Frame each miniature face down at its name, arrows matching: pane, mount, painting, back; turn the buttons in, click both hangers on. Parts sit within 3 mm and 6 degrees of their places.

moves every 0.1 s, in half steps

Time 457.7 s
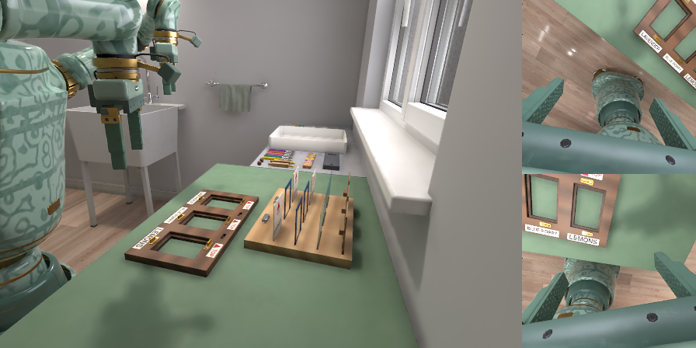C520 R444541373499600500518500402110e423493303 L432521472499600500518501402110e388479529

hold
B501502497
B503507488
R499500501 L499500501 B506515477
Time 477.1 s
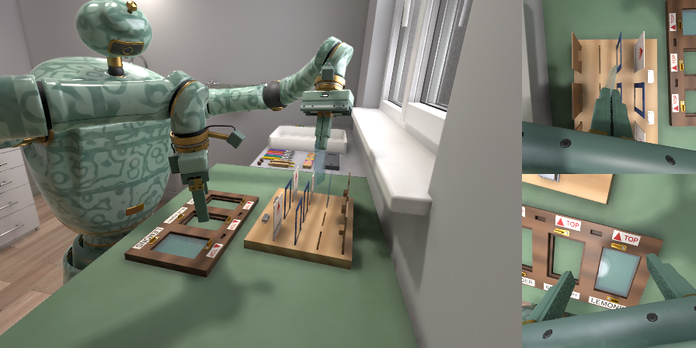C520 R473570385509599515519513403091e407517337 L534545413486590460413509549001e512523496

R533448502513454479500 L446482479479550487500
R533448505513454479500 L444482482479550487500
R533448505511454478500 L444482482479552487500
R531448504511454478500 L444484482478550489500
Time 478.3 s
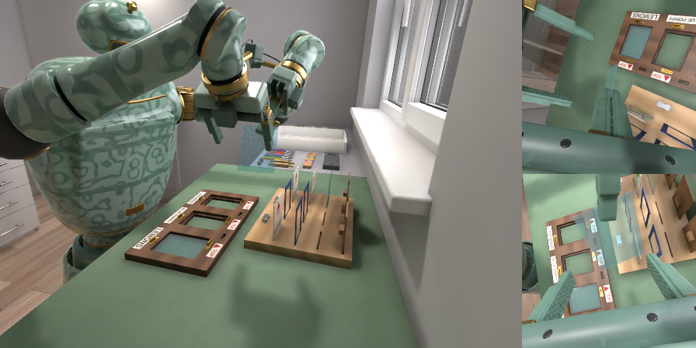C520 R494537387514580558596503473092e419521345 L498534401456575451511558580001e511534487

R510478501505482491500 L474490493491520495500
R504490501502492494500 L486496498496510499500
R501496501
hold
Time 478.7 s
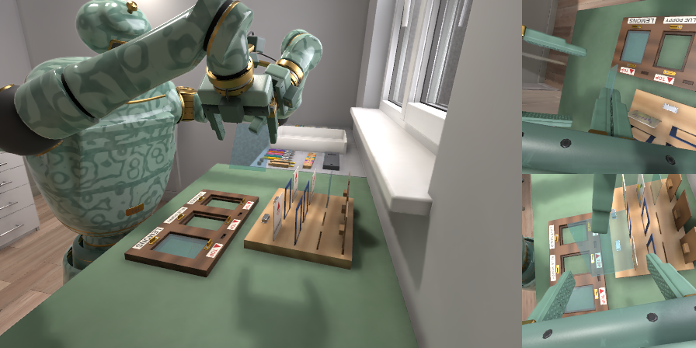C520 R495535387513579560598500479092e421521347 L495534401453575452517560578001e511534485

hold
R501504514500500500497
R502510528499500501495
R505512539
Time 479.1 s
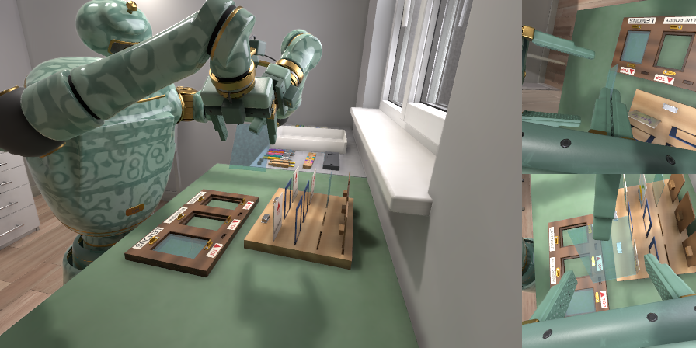C520 R495536390513579560598500479087e422521348 L495534401454575452517560578001e511534485

R507512543
R505512539
R503510530
R501504517
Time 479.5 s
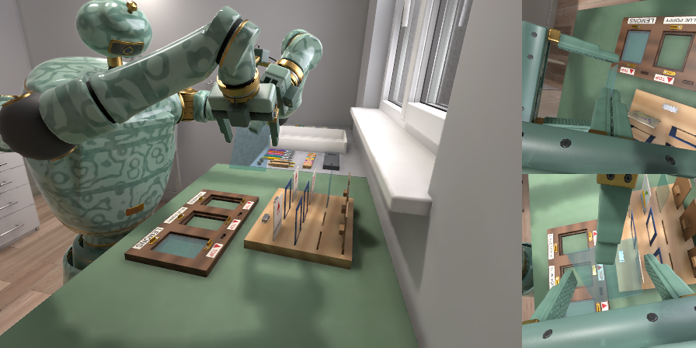C520 R497539398513579560598500479087e425523350 L495534401454575452517560578001e511534485

R499500507499500499486
hold
hold
hold
R497498500500500500497 L500498500500500500515
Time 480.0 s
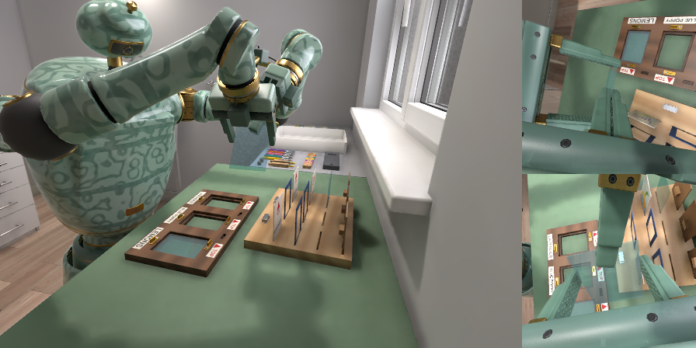C520 R497539399513580559598500479075e425523350 L495533401454575452517560578001e511534485

hold
hold
hold
L500496503
L506484511
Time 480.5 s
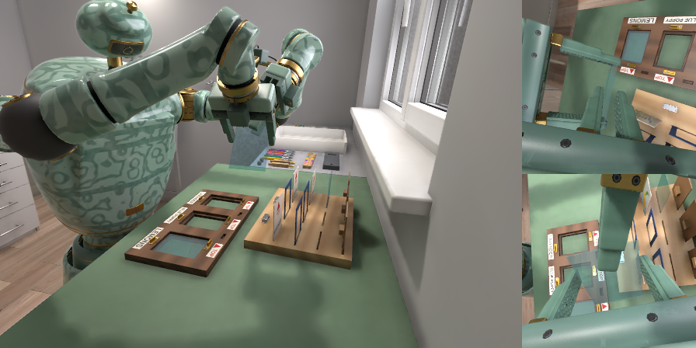C520 R496539398513580559598500479075e425523350 L496533401454575452517560578016e511534485

R499500499 L520472523501496501504
R492510491499504501500 L543482538509478505500
R488524484498510506500 L564506551518460510503
R478534494494524510500 L573528556522446514500
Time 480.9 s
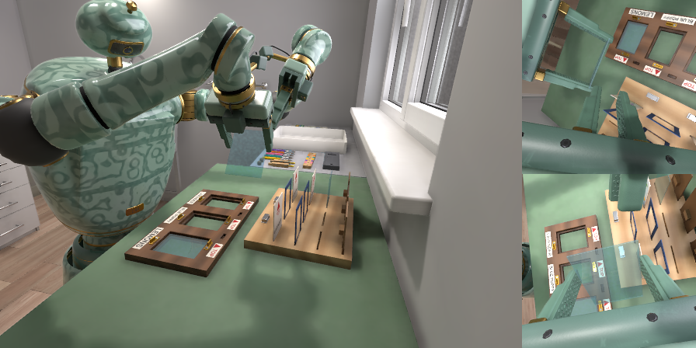C520 R495542396514580558597502475075e423525348 L505531408458576450502555583021e512530493

R471538512490538518500 L577542558526436515500
R466542521487546521500 L577546558528434517500
R463544521486548522500 L577546558528434517500
R462546519487550523500 L579550559528432517500
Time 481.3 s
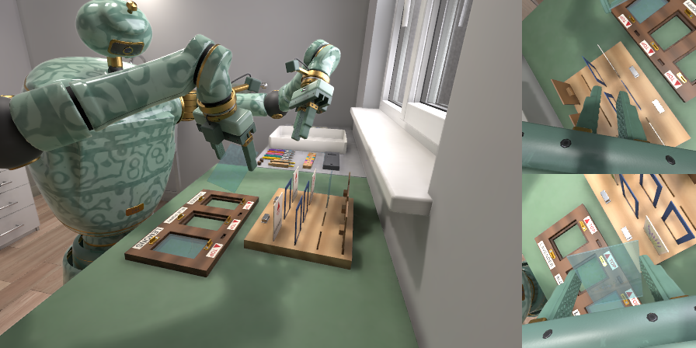C520 R487552400518589543580512441075e417524343 L524542422475583450448532579021e512531507

R462544519487550523500 L577550560529434515500
R460544521486548525500 L577548560529434515500
R460546521486550525500 L577548560528434517500
R460546521487550523500 L570548557526438515500
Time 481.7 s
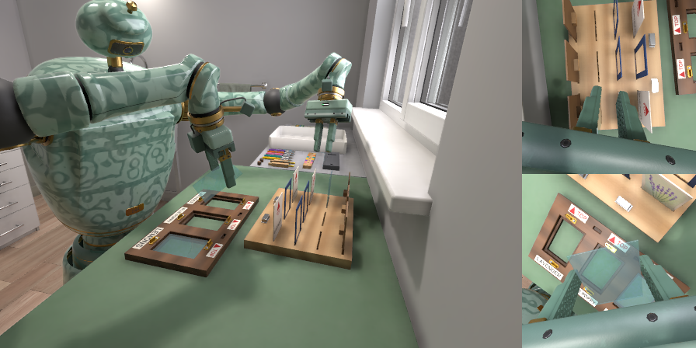C520 R479562405515595526549516415075e416518343 L541553435486590460413509548021e512530514

R460544521486548522500 L558546549523448513500
R457542521486550525500 L537544533515466508500
R459542522487550523500 L515538516506486502500
R458544524486550522500 L503524505503496500500
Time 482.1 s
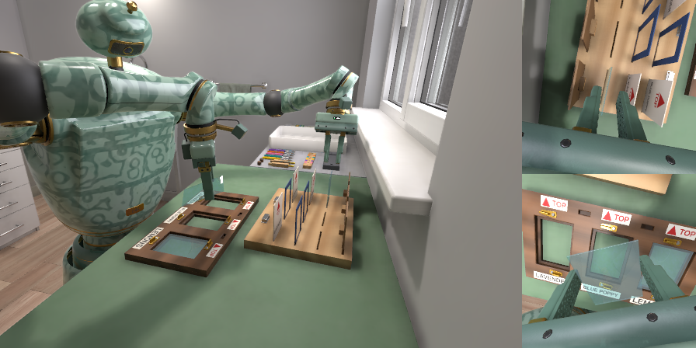C520 R470572410505599512512512401075e419511348 L548563441489593466404500529021e511531515

R457542521486550522500
R459538520487548523500
R464536519488542519500
R477536514491528513500
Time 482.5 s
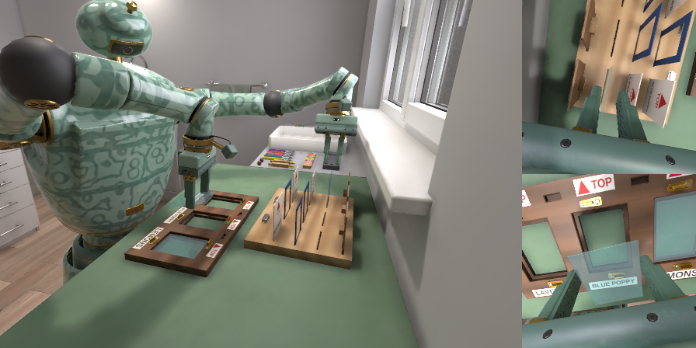C520 R462581414492600503478501402075e424506356 L548563441490594466404500529021e511531515

R486534507496514507500
R492522503
hold
R500498500500500500500
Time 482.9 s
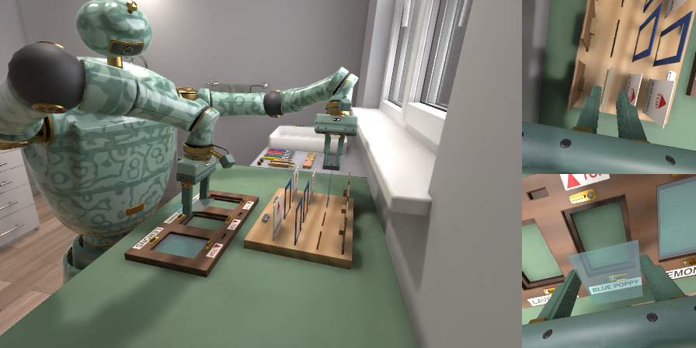C520 R461585415490599502474500403075e426507357 L548563440490594466404500529021e511531515

R500498500
R503500500 L500500500
R514502496 L500508500
R529506494 L500516500500500500497
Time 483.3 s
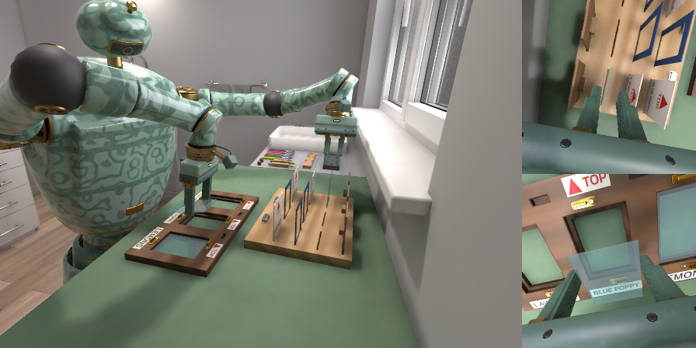C520 R463585414490599502474500403075e427508358 L548564440490594466404500529020e511532515

R539512492500500497500 L499524501
R539518492 L499528501
R527522494 L499528499500498500500
R510526498499502499500 L499528499500498500496
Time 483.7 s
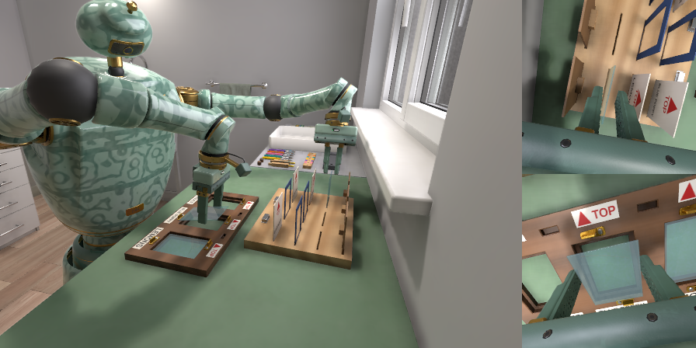C520 R470590413490600502474500404075e429512359 L548571440490594466404500528014e511535516

R499520501 L500524500500500500500
R496514502 L499518501
hold
R497502500501500499509 L499502501500500500486
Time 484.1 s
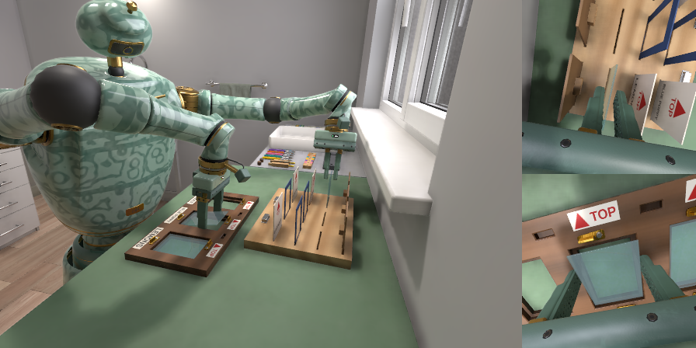C520 R470593413491600502473499404075e430514360 L548574440490594466404500529014e511537516

hold
R499496501 L500496500
R499480501 L500478500
R501460499500496500504 L497456500
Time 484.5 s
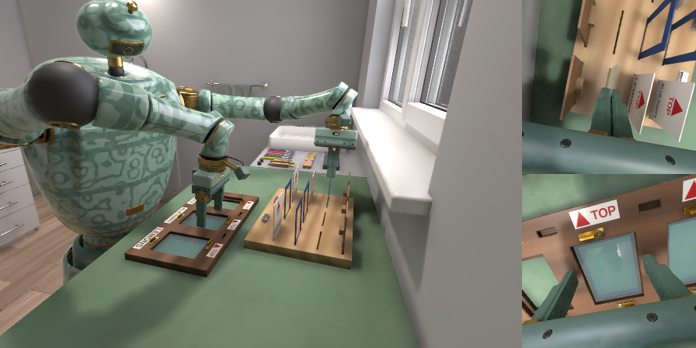C520 R470590413491600502474500404088e429513359 L548571440489594466404499529001e511536516

R507444493502486494500 L497432500
R515436484506474487500 L496416499
R521438476510464482500 L490398491496506499500
R525444474512456481500 L479396484493516496500
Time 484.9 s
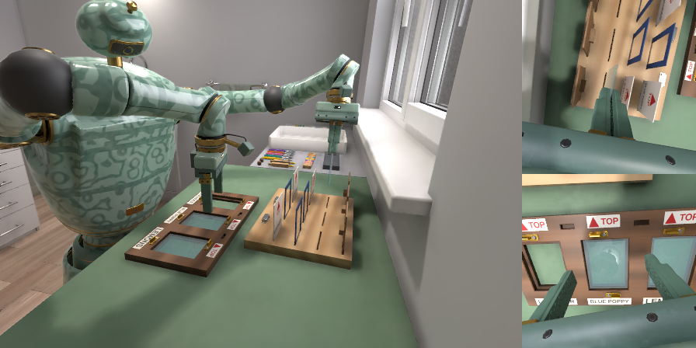C520 R474577409501600507495507400088e424509354 L547552439489593465405501532001e512528513

R525450474513454479500 L460428470488532492500
R527450473513454479503 L445462457482544490500
R527450473513454479500 L437482447479550487500
R527448476513454479500 L434482447478550486500e502512491
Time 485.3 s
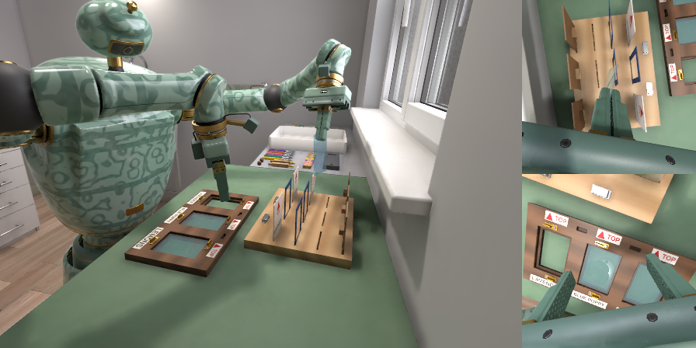C520 R480566403512597520532515406091e418514346 L535544430484589457421515560001e512526510

R524448476511454478500 L435482450478550489500
R524448476511454478500 L436482452478550489500
R525448474513454479500 L436484452479550487500
R524448476513454479500 L435482453479550487500
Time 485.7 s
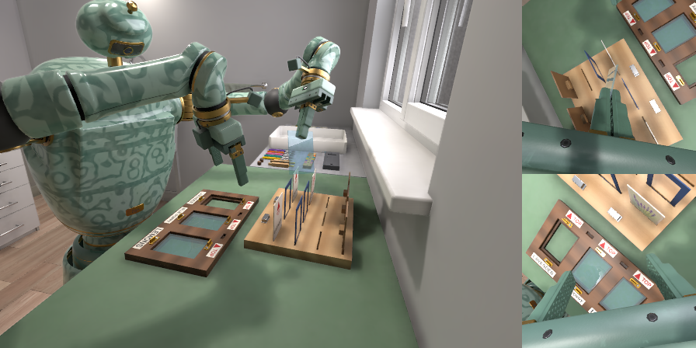C520 R486555397517592535564516425091e415519342 L521540419475583451451533581001e512529506

R521450476513456479500 L435482453478550489500
R523448475514456478500 L435482453478550489500
R523448475513454477500 L435482453479550487500
R521448476511454478500 L436482454479548487500
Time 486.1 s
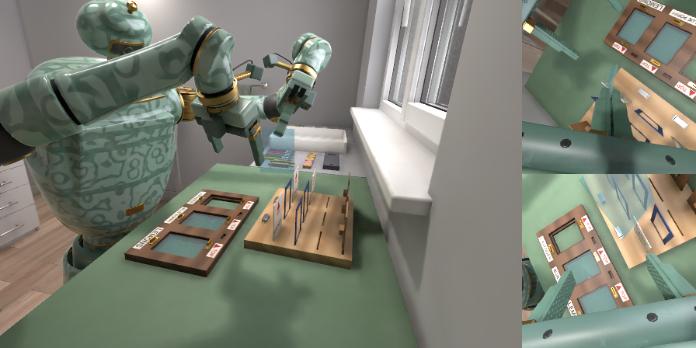C520 R490545391518586548585511449091e416522342 L509537410465579450483547586001e512532497

R519452479510458482500 L439484457480546490500
R516458482509464484500 L445486462481542491500
R512466487508472485500 L456488472485532492500
R508478491504482490500 L471492482491520495500
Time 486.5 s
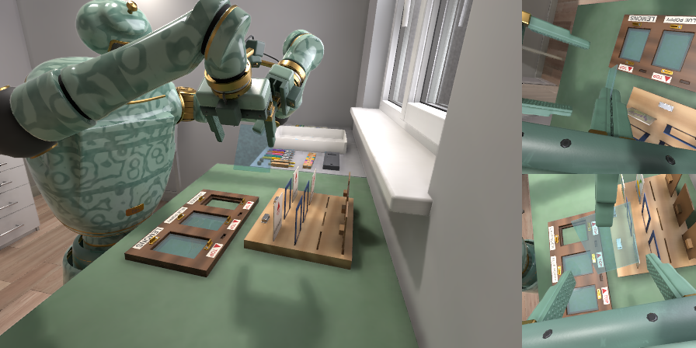C520 R494536387513579560597501477091e421521346 L496534401454575452514559579001e511534486

R503488497501492496500 L485496492496510496500
R500496500
hold
hold
R501504514
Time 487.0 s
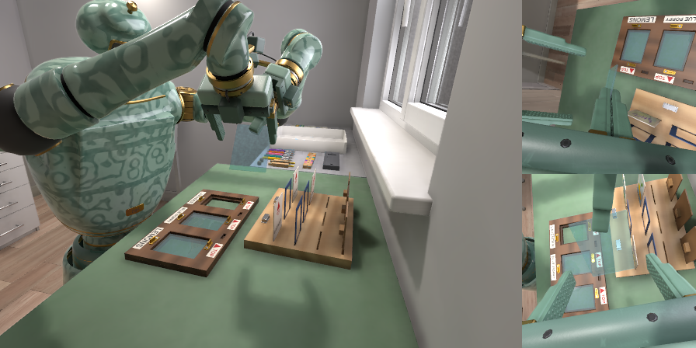C520 R495535386513579560598500479091e421520347 L495534400454575452517560578001e511534485

R505508528500500500495
R507512541
R508514545500500497494
R505512539
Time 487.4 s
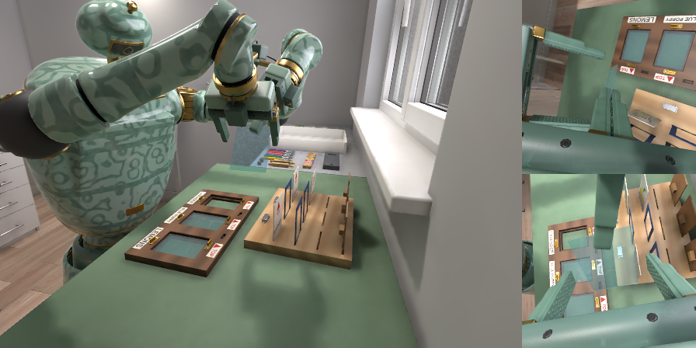C520 R496537393513579560598500479091e423523349 L496534400454575452517560578001e511534485

R503510530
hold
R500500506500500500488
R499498501
